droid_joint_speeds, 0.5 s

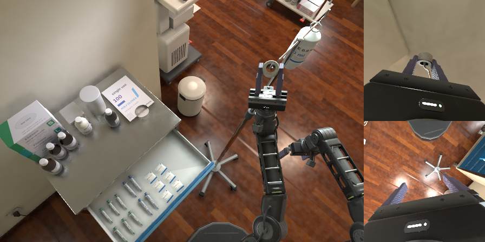R joints -18 24 -11 78 -16 81 11, 549 -199 1068, 0 0 -100, 0 100 0, 110. L joints -58 66 -87 57 -120 63 18, 647 89 1598, 29 22 93, -25 -92 29, 42. Torso joints 538. Camera 236 362 2126, 42 -4 -91, 0 -100 4

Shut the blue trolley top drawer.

[0.00, 0.00, 0.00, 0.00, 0.00, 0.00, 0.00, 0.00, 0.00, 0.00, 0.00, 0.00, 0.00, 0.00, 0.00, 0.32, 0.000]
